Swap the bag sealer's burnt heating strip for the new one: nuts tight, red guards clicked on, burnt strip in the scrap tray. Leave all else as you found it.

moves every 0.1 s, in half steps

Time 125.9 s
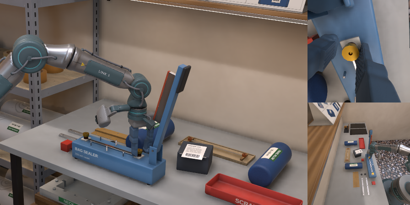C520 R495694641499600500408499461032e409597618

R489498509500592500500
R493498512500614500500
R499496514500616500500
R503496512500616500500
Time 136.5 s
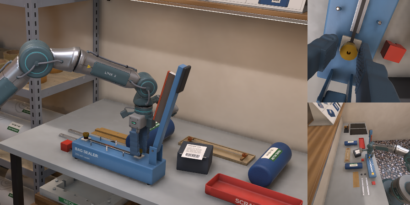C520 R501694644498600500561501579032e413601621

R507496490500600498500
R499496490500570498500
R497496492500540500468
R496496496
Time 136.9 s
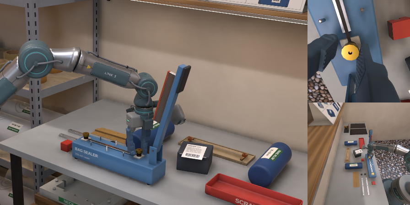C520 R501693643499600501590501544032e413601620

hold
hold
hold
hold
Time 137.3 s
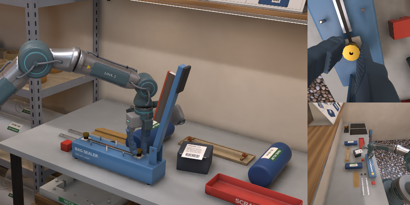C520 R501694643499600500590501544022e413601620

R498496502498476498500
R496496506500430498500
R491494507500396500500
R487494507500386500500
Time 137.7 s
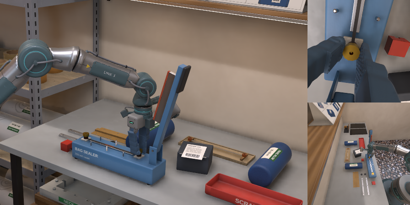C520 R500693644499600500555501584022e413601620

R488494505500386500500
R486494503502388500500
R488494501502412500500
R492496499500456500500
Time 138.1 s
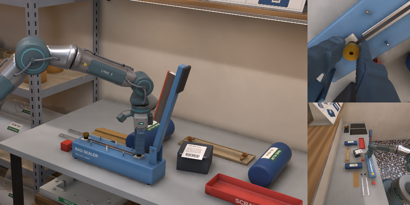C520 R498693645500600500487500599022e411599620

R496498498500488502500
hold
hold
R498496500
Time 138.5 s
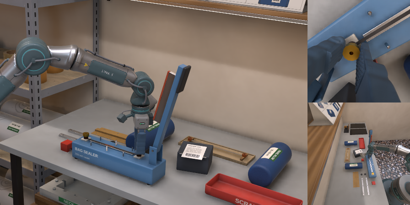C520 R498693644499600500486500599022e411599620

R498490500
R498480500
R495474514500490500500
R489476539500472500500
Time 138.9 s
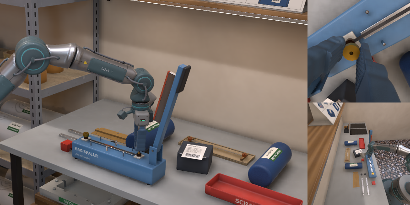C520 R498690647499600500481499598022e410599620

R499484568500452500500
R522492586500434500500
R545514577500426500500
R556546552502426500500
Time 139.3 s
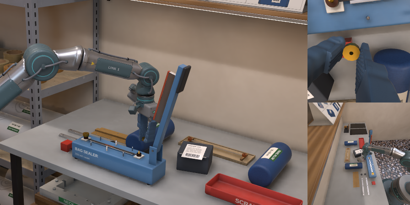C520 R503691663499600499438500578022e415606629

R548564524502436500500
R527566508502448500500
R506548500500466498500
R498532498500486498500
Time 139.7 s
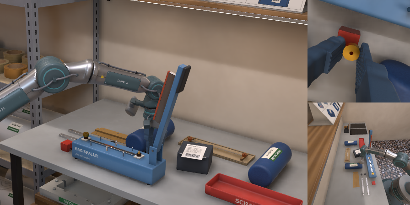C520 R509704665498600500415499553022e423617632

R498518498
R498516498
R496512498
hold
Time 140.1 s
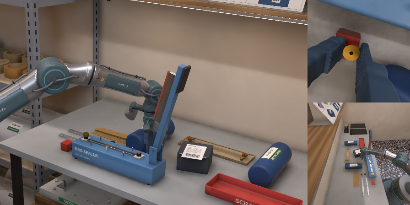C520 R509707665499600500416499554022e423618632

hold
hold
R498496500500500500510
R498496500500500500503
hold
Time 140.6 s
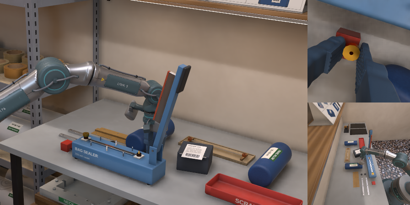C520 R509707665499600500416499554022e423618632

hold
R498498498
hold
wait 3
R496478500500500498507
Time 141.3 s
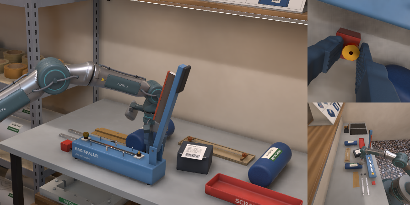C520 R509707665499600500416499554025e423619632

R494458502500504498513
R490434501500528500500
R484422501500556500500
R462408505500586500500
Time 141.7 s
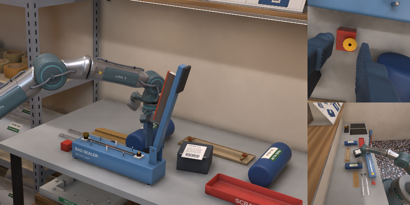C520 R508696665499600500428499570038e420614631

R437400511500604500500
R409410515500612500500
R390432518500614500500
R378454521500616500500
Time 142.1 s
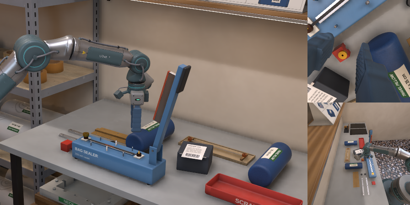C520 R490678668499600500499500600038e405597630

R372472521500616500500
R370488523500616500500
R370500521500614502500
R384524520500608502500
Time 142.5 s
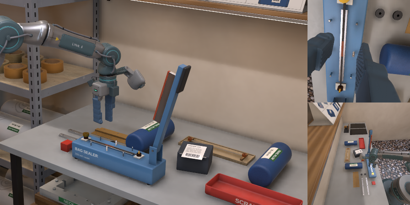C520 R464675673500600500574500567038e385583626

R405546515500600502500
R441554510500578502500
R472548504500554502500
R490528499500528500500
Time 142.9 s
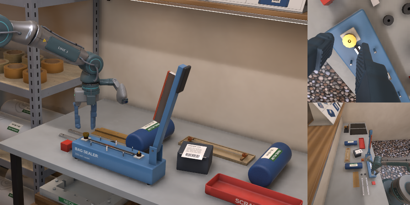C520 R450686675499600500599501515038e379580626

hold
R498496498500500500500
R498496500
R498500500
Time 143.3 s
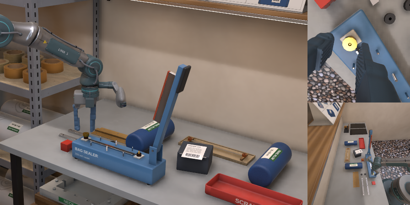C520 R450687675499600500599501510038e380581627

R496508500
R496518500
R496528500
R496532498
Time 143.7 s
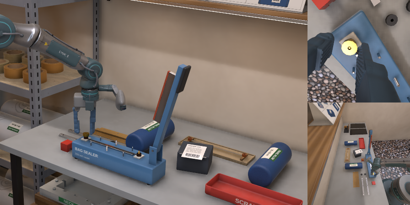C520 R449691675499600499599501511038e381581628

R494520498
R494506498500500500462
R494498500
hold
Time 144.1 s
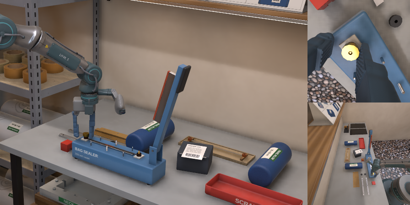C520 R449694675499600499599501511038e381582628

hold
hold
hold
hold
hold
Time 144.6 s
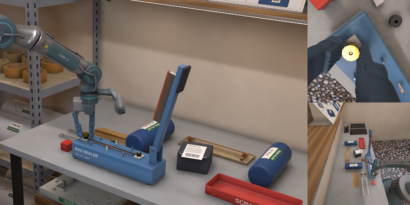C520 R449694675499600499599501511023e381582628

R498496504500452500500
R495496508500404500500
R493496510500382500500
R489496507502382502500
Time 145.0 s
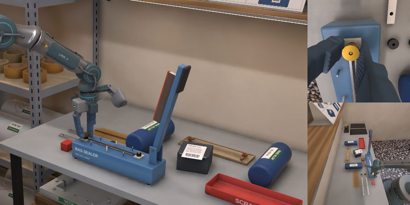C520 R448694676500600499572501570023e381582629

R487496507502380502500
R488496505500380502500
R486496501500382500500
R486496499500382500500
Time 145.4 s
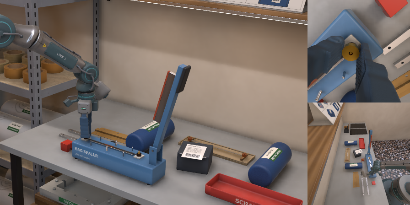C520 R446694678500600500493500600023e380581629

R486496495500380502500
R486496493500380502500
R489496491500382502500
R491496489500382502500
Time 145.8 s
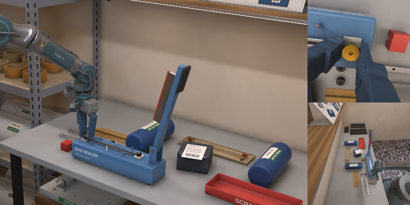C520 R443694676500600500419500559023e378580628

R493496487500382500500
R495496486498380500500
R497496486498380500500
R501496486498382500500
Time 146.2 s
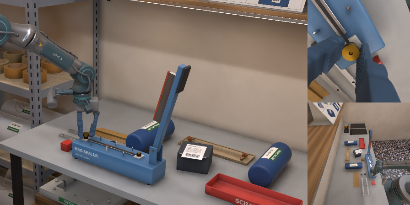C520 R443694674499600501403499475023e377580626

R503496486498382500500
R505496488498382500500
R507496490498382500500
R509496493500382498500
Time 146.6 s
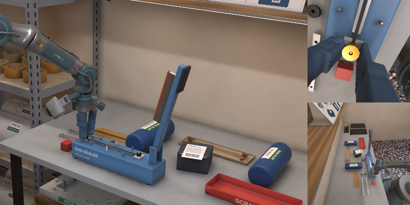C520 R444694672499600500456499410023e378580626

R510496495500380498500
R510496497500388498500
R506496498500430498500
R502496498500474498500
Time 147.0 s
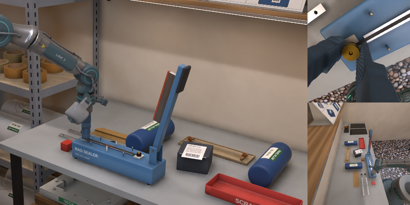C520 R446694672499600500519500402023e379580626

hold
hold
R498496498500502500510
R498496498500502500509
hold
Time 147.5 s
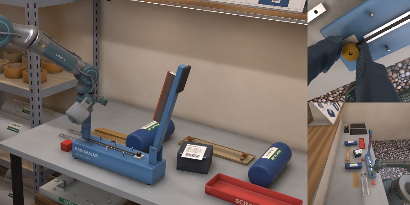C520 R446694672499600500519500402032e379580626

hold
R496498500500508500500
R492498497500548500500
R486498495500594500500
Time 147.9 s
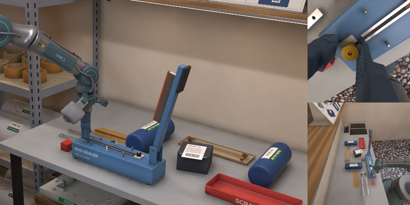C520 R446694671499600500496500400032e379580626

R484496499500618498500
R484496505500622500500
R485498509500620500500
R487498511500620500500
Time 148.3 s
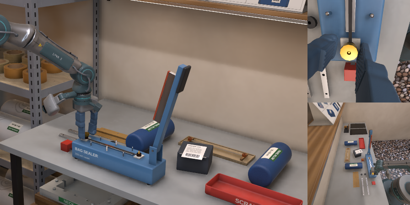C520 R443694672499600500420499440032e377579626

R491498513500622500500
R495498514502622500500
R499498514502620500500
R501496514502620500500
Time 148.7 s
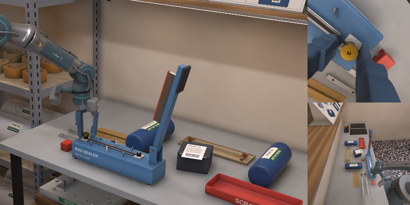C520 R442694676499600500403500524032e377580627

R503496512500620500500
R507498511500620500500
R509498509500620500500
R512498507502622498500
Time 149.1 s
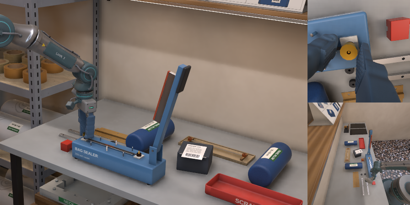C520 R444694678499600499457500590032e379581629

R514496503500622498500
R514496499500620498500
R514498495500620498500
R511498493500620498500
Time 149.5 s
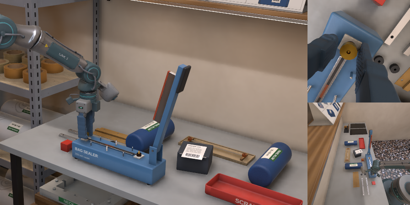C520 R448694678499600500543501590032e381582629

R509496491500620500500
R507498488500620500500
R505498484500622498500
R503498482498622498500
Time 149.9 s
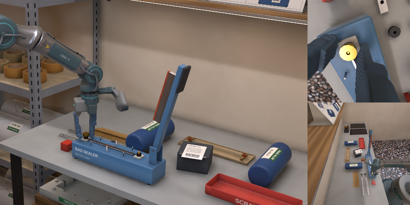C520 R449694675499600500597501523032e382582629

R499496482498620500500
R495498486500614500500
R491496489500592500500
R490496493498562500468
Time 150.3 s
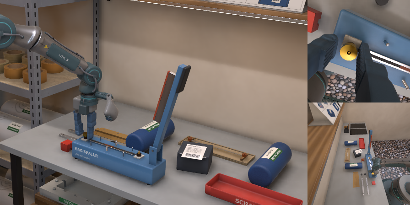C520 R449694673499600500587501451032e381581627

R494496498498532500500
R496498500
hold
hold
